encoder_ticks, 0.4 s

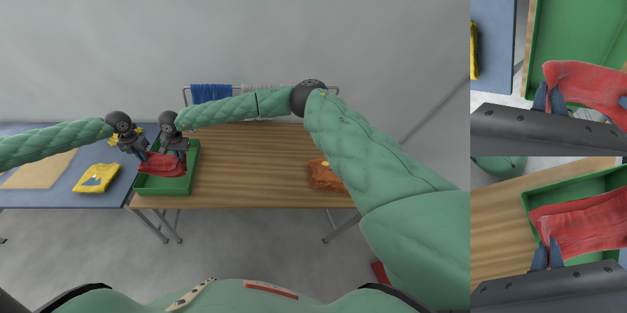R joints 88 3 -103 92 -92 73 -90, 660 272 173, 0 6 -100, 1 100 6, 8. L joints 70 73 -82 114 -98 80 41, 659 446 172, 0 -6 -100, -1 -100 6, 10. Torso joints 773. Base. Head 0 46. Camera 145 8 732, 69 0 -73, 0 -100 1
3054,2081,880,3099,996,2883,1028,8,2849,2881,1111,3347,936,2956,2509,10,773,0,0,2048,2048,2571

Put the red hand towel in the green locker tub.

3057,2077,870,3098,994,2880,1019,5,2845,2879,1108,3345,929,2954,2518,8,764,0,0,2048,2048,2571
